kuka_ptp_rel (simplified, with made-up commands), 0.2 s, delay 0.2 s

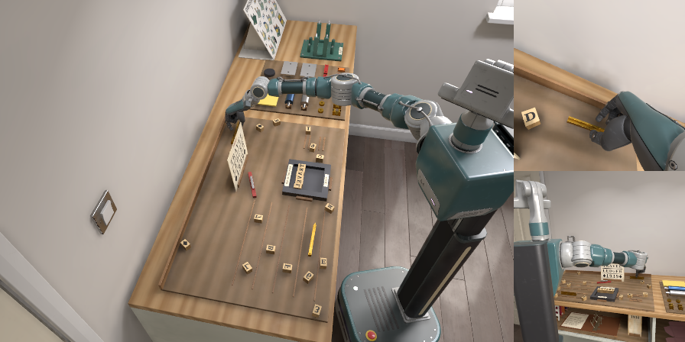R joints 56 63 -57 45 87 -45 6, 605 -598 904, 6 20 -98, 89 -46 -3, 9, tips 15 30 125, 15 64 126, 6 44 74, -10 40 66, -21 39 59. Torso joints 737. Base. Camera 669 630 2030, -8 -65 -75, -99 15 -2

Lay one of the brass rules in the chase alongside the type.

GRIP(0.4)
SET_thumb({thumb_x -0.9, thumb_y 2.2, thumb_z 0.1})
SET_index({index_x -0.2, index_y -2.7, index_z 0.1})
